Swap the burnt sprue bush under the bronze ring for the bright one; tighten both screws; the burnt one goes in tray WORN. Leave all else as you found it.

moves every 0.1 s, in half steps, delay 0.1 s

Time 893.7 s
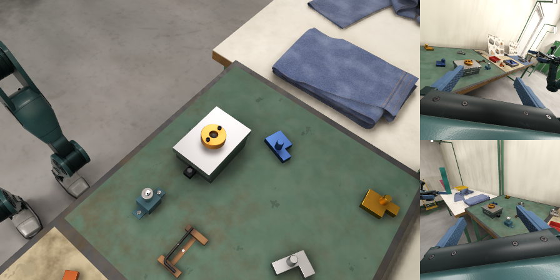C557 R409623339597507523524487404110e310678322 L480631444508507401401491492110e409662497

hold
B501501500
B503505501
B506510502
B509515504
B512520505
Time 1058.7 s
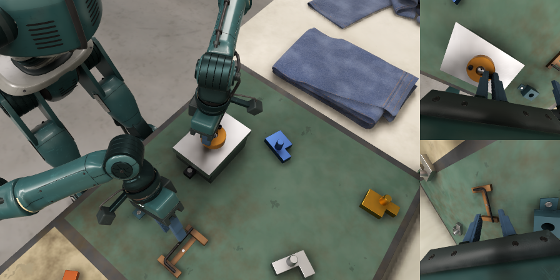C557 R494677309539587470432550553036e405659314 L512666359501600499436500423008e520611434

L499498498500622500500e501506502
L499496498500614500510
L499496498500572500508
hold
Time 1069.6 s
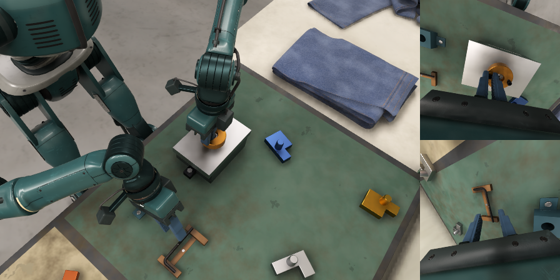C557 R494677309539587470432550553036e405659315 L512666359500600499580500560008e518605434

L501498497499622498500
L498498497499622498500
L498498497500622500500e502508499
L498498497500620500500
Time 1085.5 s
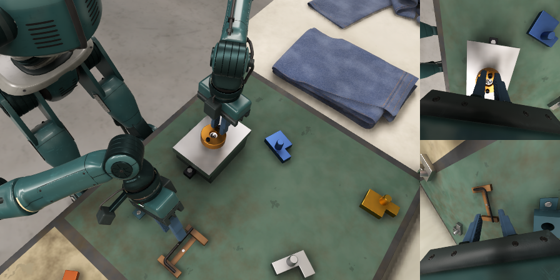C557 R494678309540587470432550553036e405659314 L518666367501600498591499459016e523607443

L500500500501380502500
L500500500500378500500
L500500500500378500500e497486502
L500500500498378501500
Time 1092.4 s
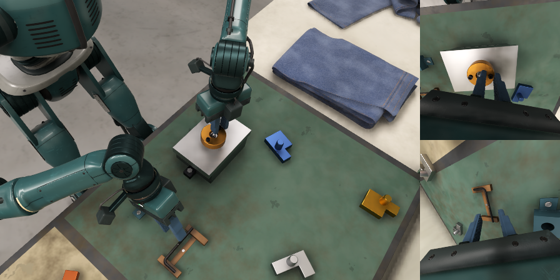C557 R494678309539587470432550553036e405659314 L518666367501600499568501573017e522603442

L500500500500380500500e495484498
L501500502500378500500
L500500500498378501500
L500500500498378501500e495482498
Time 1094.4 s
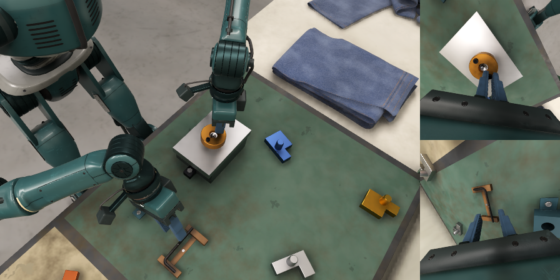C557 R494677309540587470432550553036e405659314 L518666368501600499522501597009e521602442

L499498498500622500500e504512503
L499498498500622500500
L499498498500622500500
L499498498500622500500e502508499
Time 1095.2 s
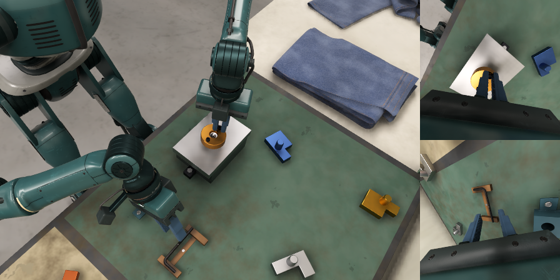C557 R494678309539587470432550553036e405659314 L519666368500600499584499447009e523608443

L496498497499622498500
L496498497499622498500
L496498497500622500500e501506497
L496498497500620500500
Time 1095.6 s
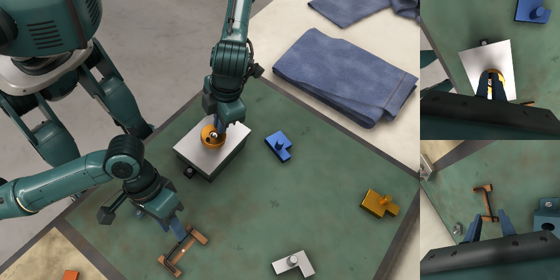C557 R494677309539587470432550553036e405659314 L519666368501600499521499402009e523609443

L496498497500620500500
L496498497500622500500e501506502
L496498497500622500500
L497498499500622500500
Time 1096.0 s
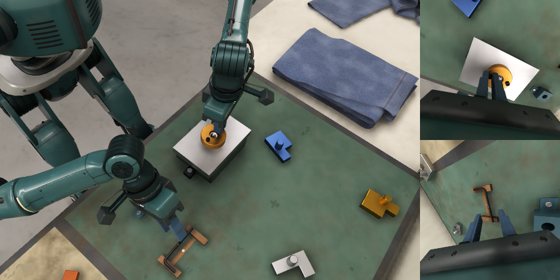C557 R494678309539587470432550553036e405659314 L519666368501600499437500422009e523611443

L497498499500622500500e501506497
L497498499500614500510
L497498499500570500508
L497498499500526500500
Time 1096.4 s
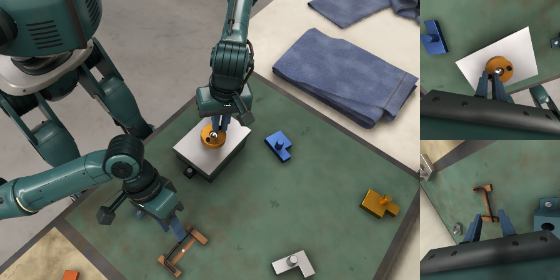C557 R494677309540587470432550553036e405659314 L518666367501600499401500486017e524612443

hold
L502500499500492500500
L502500499500450500500
L500500500498404501500e499490503
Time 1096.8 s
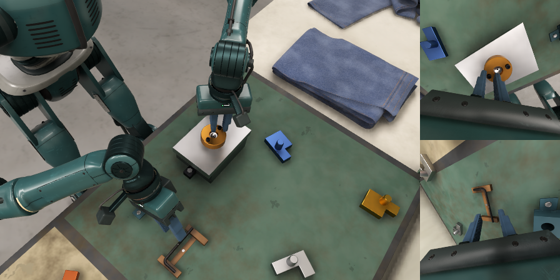C557 R494678309539587470432550553036e405659314 L518666367501600499404500473017e523613442

L500500500498384501500
L501500502499380503500
L500500500501380502500e498492497
L500500500501378502500
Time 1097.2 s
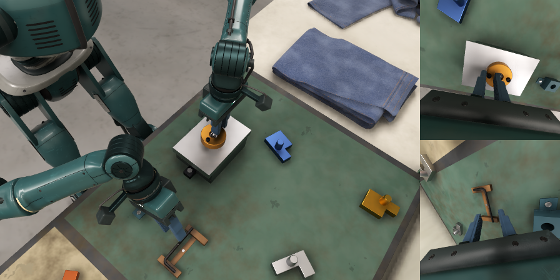C557 R494677309539587470432550553036e405659314 L518666367500600499459499409017e523611443

L500498500500378500500e498488501
L501500502500380500500
L500500500500378500500e497488499
L500500500498380501500
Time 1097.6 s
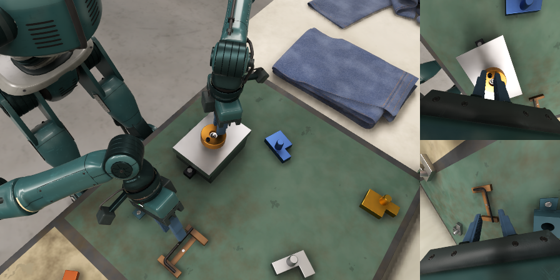C557 R494678309539587470432550553036e405659314 L518666367501600499556499417017e523609443

L500500500498380501500
L500500500499380503500e497488499
L500500500501380502500
L500500500500378500500
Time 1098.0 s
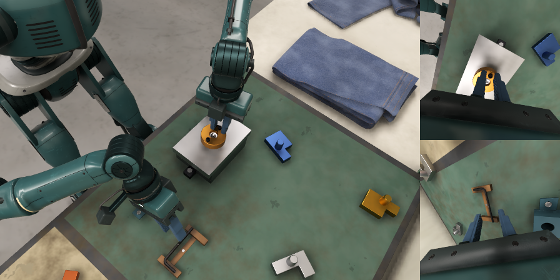C557 R494678309539587470432550553036e405659314 L518666367500600499598499480017e522606443

L500502500500378500500e497488499
L500500500498378501500
L500498500499378503500
L500500500501380502500e495486498
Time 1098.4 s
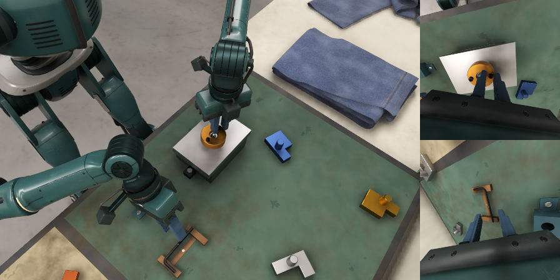C557 R494677309540587470432550553036e405659314 L518666367500600499576501565017e522605442

L500500500500380500500
L498500501500380500500
L501500502498378501500e496484500
L500500500498378501500
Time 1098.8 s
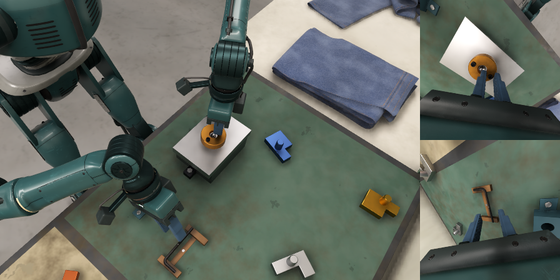C557 R494678309539587470432550553036e405659314 L518666367501600499485501599017e521601442

L499500498498380501500
L500500500501380502500e494482497
L501500502501378502500
L500500500500388500483
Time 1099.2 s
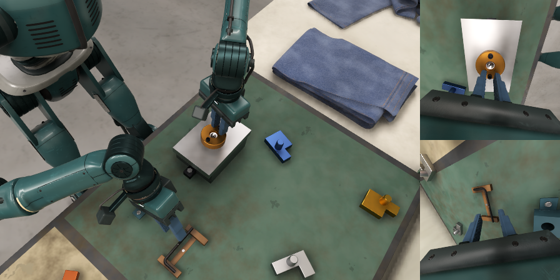C557 R494677309540587470432550553036e405659314 L518666367500600499420501560017e520598441

L500502500500428500500
hold
hold
hold
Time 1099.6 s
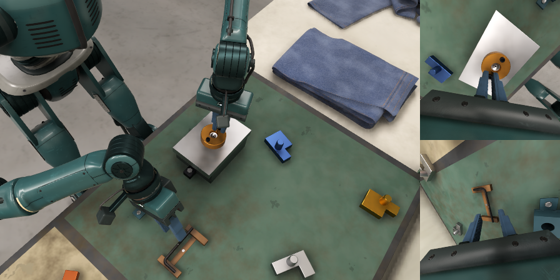C557 R494678309539587470432550553036e405659314 L518666367500600499405501532009e519597441

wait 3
L497498499
hold
hold
L497498499500548500500e500500504
L497498499500598500500
L497498499500620500500
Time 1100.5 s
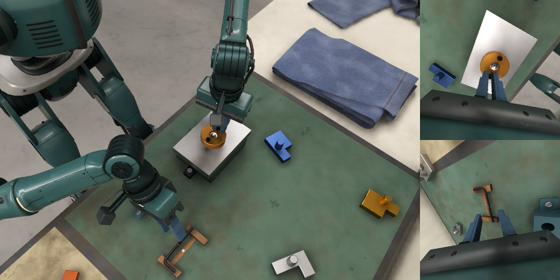C557 R494678309539587470432550553036e405659314 L518666367501600499422501562009e520598441

L497498499500624500500e505514502
L497498499500622500500
L497498499500624500500
L497498499500624500500e504514500
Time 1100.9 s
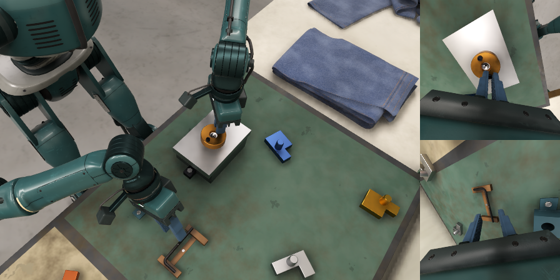C557 R494678309539587470432550553036e405659314 L518666368501600499511501599009e521602442

L497496499500622500500
L496496497500622500500
L496496497500624500500e503510501
L496496497500622500500
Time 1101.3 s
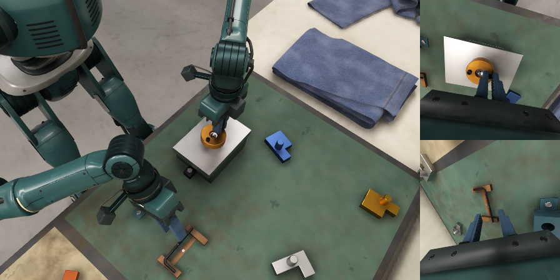C557 R494678309539587470432550553036e405659314 L518666368501600499578500562009e522605442

L496496497500622500500
L496496497500624500500e502510499
L496496497500624500500
L496496497500622500500e502508499
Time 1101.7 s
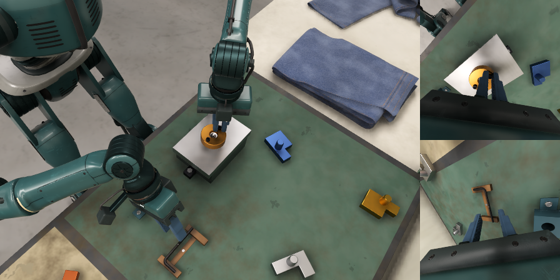C557 R494678309539587470432550553036e405659314 L518666368501600499598499478009e523607443

L496496497500622500500
L496496497500622500500e501506497
L496496497500624500500
L496496497500624500500
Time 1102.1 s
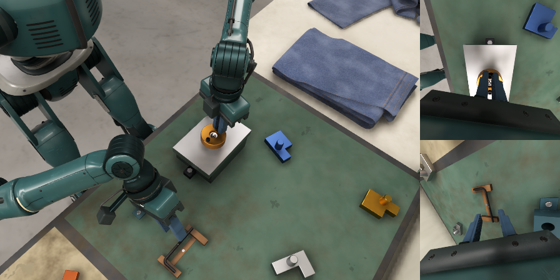C557 R494678309539587470432550553036e405659314 L518666368501600499533499406009e523609442

L496496497498622501500e502506503
L496496497498624501500
L496496497500622500500
L496496497500624500500e501508502
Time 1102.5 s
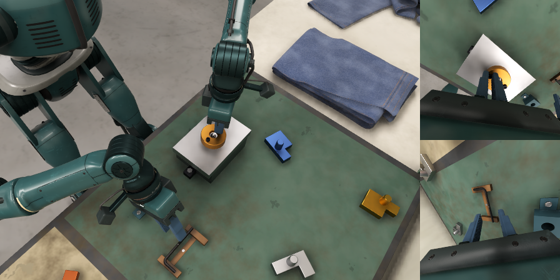C557 R494678309539587470432550553036e405659314 L518666368501600499447500415008e523611443

L496496497500624500500
L496496497500622500500e500502500
L496496497500614500510
L496496497498572501508
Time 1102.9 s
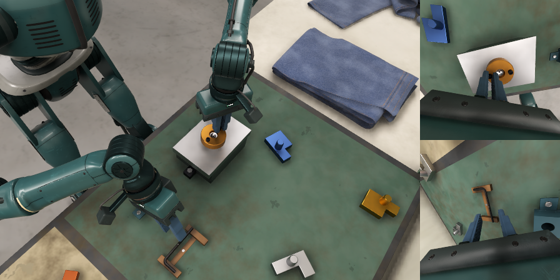C557 R494677309539587470432550553036e405659314 L518666367500600499401500483015e523612442

L497498499498528501500
hold
L500500500500492500500
L500500500500450500500
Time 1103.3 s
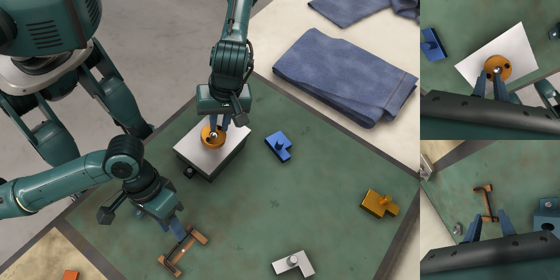C557 R494678309539587470432550553036e405659314 L518666367500600499401500486016e524613443

L500500500500404500500e498490497
L500500500500384500500
L500498500500380500500
L500500500498378501500e499490503
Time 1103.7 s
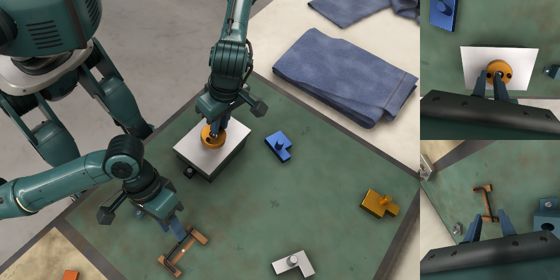C557 R494678309539587470432550553036e405659314 L518666367501600499440500420016e523612442

L500500500498378501500
L501500502501380502500
L500500500501378502500e497490499
L502500499498378501500
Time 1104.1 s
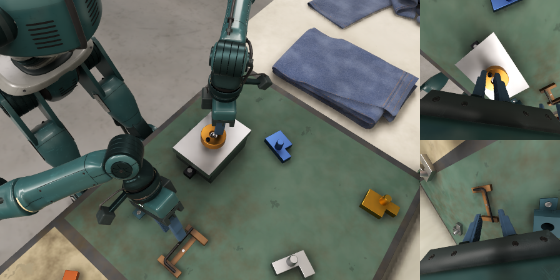C557 R494678309539587470432550553036e405659314 L518666367501600499536499407016e523610442

L500498500498380501500
L501500502501380502500e497488499
L500500500501378502500
L499500498500378500500
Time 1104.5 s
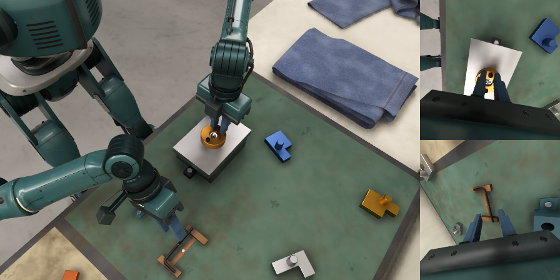C557 R494677309540587470432550553036e405659314 L518666367500600499591499460016e523607442

L500500500500380500500e497488499
L500500500498380501500
L500500500498380501500e497486499
L500500500499380503500
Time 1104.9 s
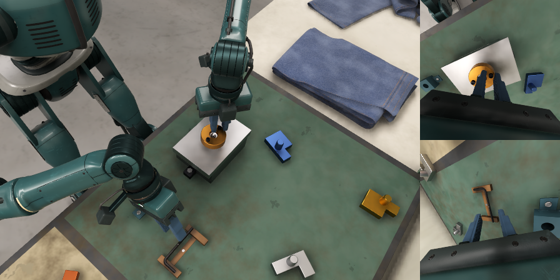C557 R494677309539587470432550553036e405659314 L518666367501600499589500546016e522605442

L500500500501378502500
L500502500500378500500e496486500
L500500500500378500500
L498498501498380501500e495482498
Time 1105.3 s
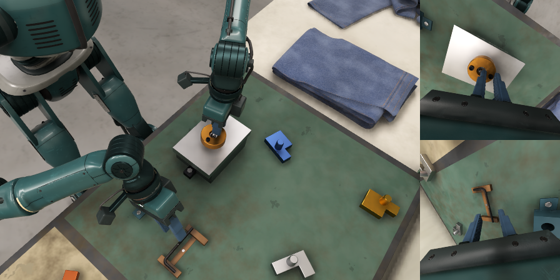C557 R494678309539587470432550553036e405659314 L518666367501600499508501600016e521602442

L500500500498380501500
L500500500500378500500
L501500502501378502500e494482497
L500500500498378501500
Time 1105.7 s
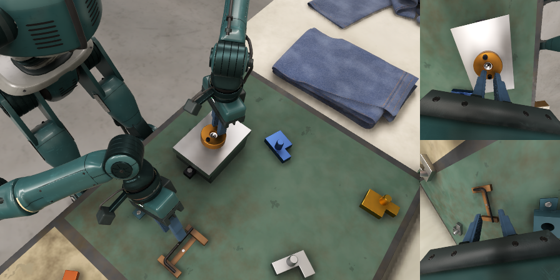C557 R494677309539587470432550553036e405659314 L518666367500600499435501576016e520599442

L500500500498388501483
L498502501500430500500
L500500500500474500500
hold
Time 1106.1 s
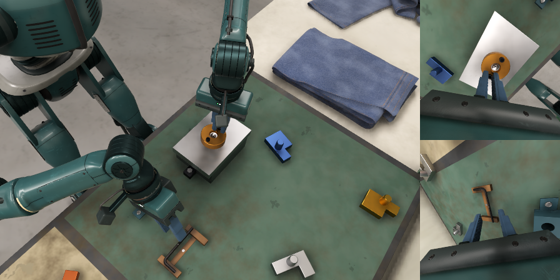C557 R494678309539587470432550553036e405659314 L518666367501600499405501532009e519597441

hold
hold
L497500502500550500500e500500500
L497500502500600500500
L498500501502622499500
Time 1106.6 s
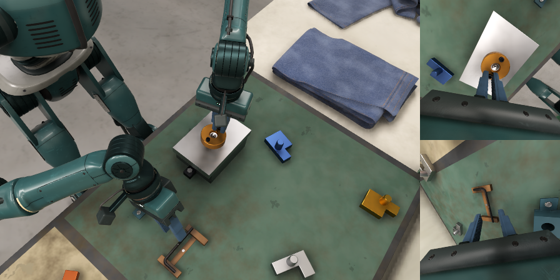C557 R494678309539587470432550553036e405659314 L518666367501600498415502553009e520598442

L498500501502624499500e506518499
L497498499502624499500
L497498499500622500500e505514502
L497498499501620502500
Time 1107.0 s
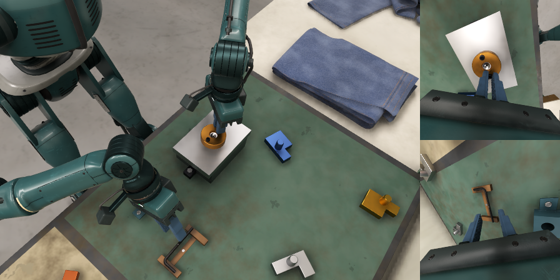C557 R494677309539587470432550553036e405659314 L518666367501600499489501599009e521602442

L499498498500622500500e504516500
L499498498500622500500
L498498497500620500500e502510499
L498498497500622500500
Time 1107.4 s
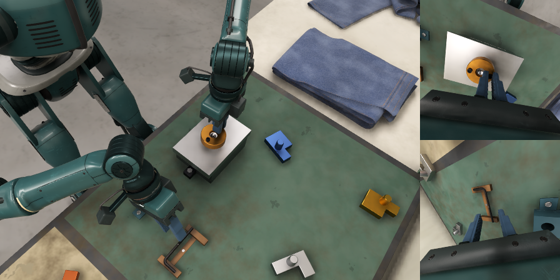C557 R494678309539587470432550553036e405659314 L518666368500600499578500562009e522605443

L498498497499622498500
L498498497499620498500e503510501
L497498495500622500500
L495498496500622500500e501506502
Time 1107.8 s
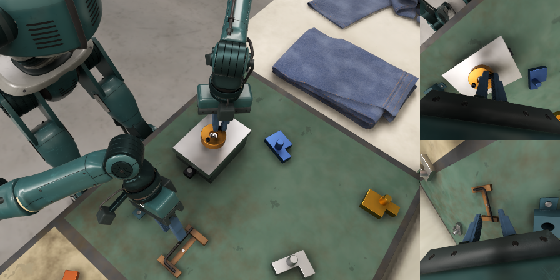C557 R494677309539587470432550553036e405659314 L519666368501600499597499477009e523607443

L495498496498622501500
L495498496498622501500
L496498497500622500500e501506497
L497498499499622498500
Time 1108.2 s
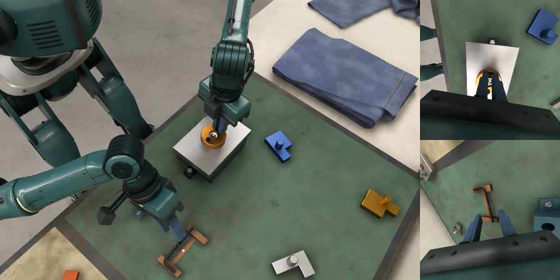C557 R494678309539587470432550553036e405659314 L518666367500600499553499415009e523609442

L499498498499622498500
L500498500500622500500e501504502
L501498497500622500500
L501498497499620498500
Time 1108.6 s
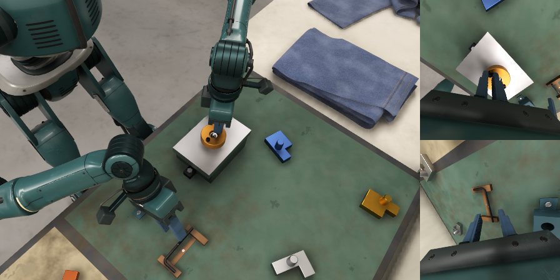C557 R494678309539587470432550553036e405659314 L518666368500600499466499406009e523611443

L500498496499620498500e501508502
L498498497499622498500
L498498497500614500510e500504500
L496498497498574501508
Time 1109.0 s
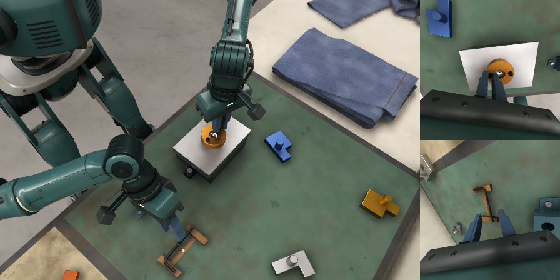C557 R494678309539587470432550553036e405659314 L518666368501600499403501476014e523612442

L499500498
hold
hold
hold
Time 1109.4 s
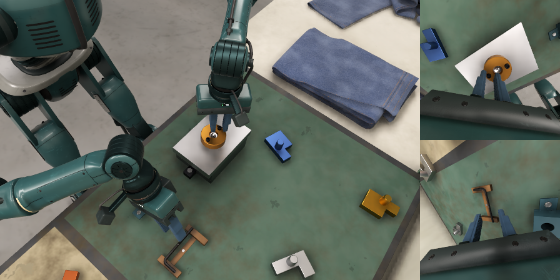C557 R494677309539587470432550553036e405659314 L518666367501600498401500487017e524613443

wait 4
R505504502500500500474
R510508506
R516514507500502500500
R518516508497502499500
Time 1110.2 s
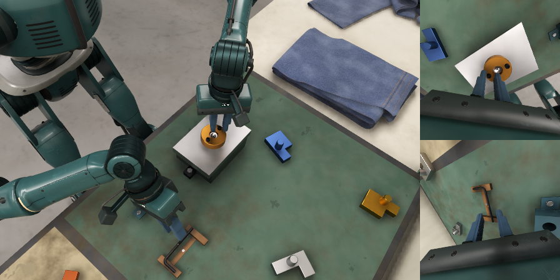C557 R496679310539587470432550554015e406660315 L518666367501600498401500487017e524613443

R516518505
R512518500
R509518495
R508516493
